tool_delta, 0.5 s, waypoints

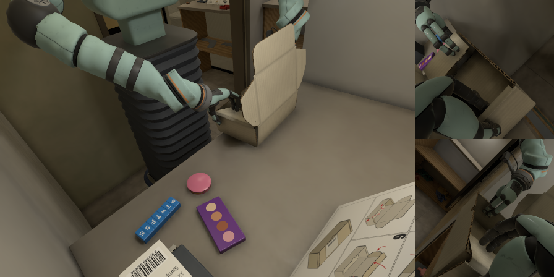R 6 384 564, 24 96 18, 77 -30 57, 48, tips 13 9 104, 18 69 105, 4 70 105. L 159 393 695, 10 99 11, 67 -14 72, 5, tips 13 -30 105, 17 -47 105, 4 -48 105. Base. Camera 1286, -8 63 77, 99 12 0

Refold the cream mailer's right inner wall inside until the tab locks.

R502501508539500500498t500502500m500500500 L500500500500500500495t501482492i500512494m500507497 B500500500
